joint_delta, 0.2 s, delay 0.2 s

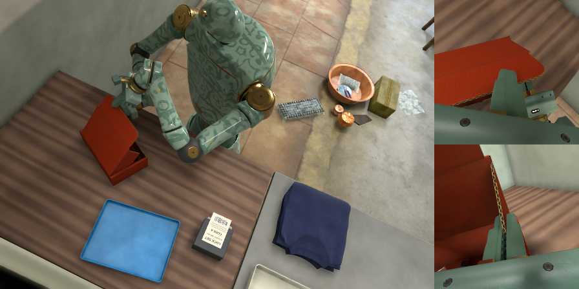R joints 42 30 -68 119 -17 -92 109, 553 -112 128, 100 -4 -3, -4 -100 -5, 3. L joints 85 6 -56 107 96 -133 101, 518 -48 270, 55 -27 -79, -45 -90 0, 0. Torso joints 262. Base. Camera 746 609 1226, -41 -30 -86, -80 58 18

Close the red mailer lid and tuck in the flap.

R501502501502509499493503 L455499478533459502514504 T499 B500500500
